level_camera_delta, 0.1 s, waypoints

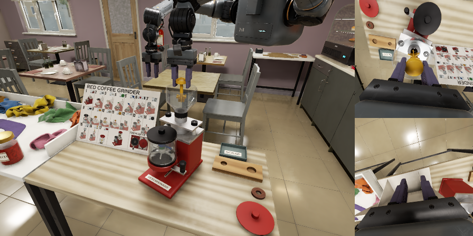R -135 280 1036, -1 100 -1, 93 0 -37, 36. L 18 214 676, 1 100 0, -93 0 36, 40. Base. Camera 1344, 0 47 88, 100 -1 0

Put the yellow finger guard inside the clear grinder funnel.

R500501500500500500500 L500527500500500500494 B500500500
